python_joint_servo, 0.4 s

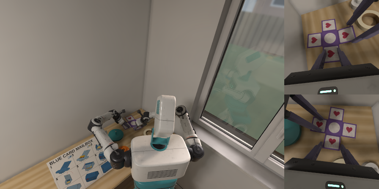R joints 107 3 -126 81 -89 44 56, 575 38 36, 39 17 -91, 42 -91 1, 77. L joints 95 33 -121 66 -42 41 -56, 634 144 18, 25 -52 -82, -91 -42 0, 48. Torso joints 329. Base. Camera -544 241 1218, 81 -15 -57, -14 -99 7
right.servo_j([1.863, 0.047, -2.196, 1.408, -1.547, 0.765, 0.971])
right.gripper.move(0.077)
left.servo_j([1.654, 0.573, -2.112, 1.154, -0.741, 0.712, -0.974])
left.gripper.move(0.048)
torso.move(0.329)
base.move(0.000, 0.000, 0.000)

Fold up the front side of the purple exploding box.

right.servo_j([1.871, 0.037, -2.134, 1.313, -1.462, 0.832, 0.849])
right.gripper.move(0.075)
left.servo_j([1.648, 0.569, -2.114, 1.150, -0.743, 0.709, -0.973])
